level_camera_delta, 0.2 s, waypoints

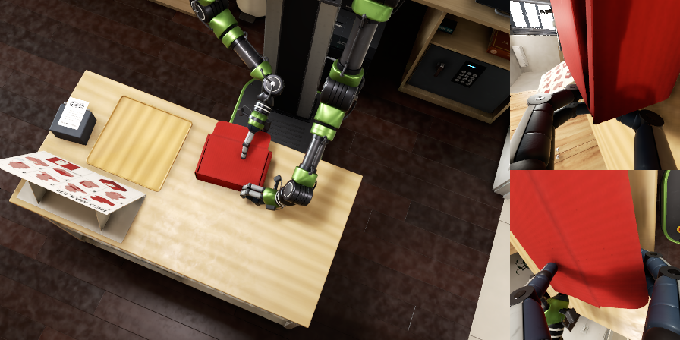R 15 1711 678, -15 87 -46, 48 47 74, 110, tips 0 -65 145, 12 63 147, -12 62 147. L -19 1725 503, -90 37 24, 33 92 -20, 0, tips 0 6 129, 12 -6 131, -12 -7 130. Base. Camera 2548, 1 95 32, 100 -1 0

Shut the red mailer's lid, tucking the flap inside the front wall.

R497485490508500497499t500501501i500500500m500500500 L500500500t500489492i500508494m500508495 B500500500
